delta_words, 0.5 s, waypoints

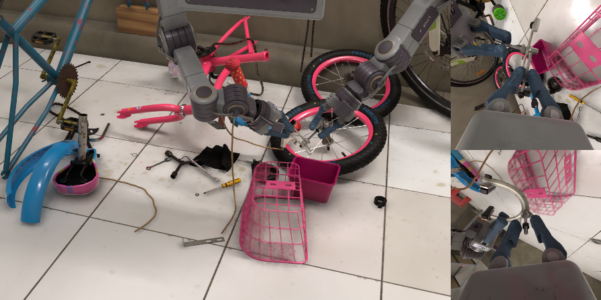R 244 657 1094, -64 75 -16, 76 59 -26, 16. L 163 661 1092, 74 61 27, -60 79 -11, 3. Base. Camera 952, 1 55 83, 100 -2 0

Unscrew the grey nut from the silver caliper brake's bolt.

R right 1 up 1 close 9 L right 0 tipaway 0 close 3 B500500500
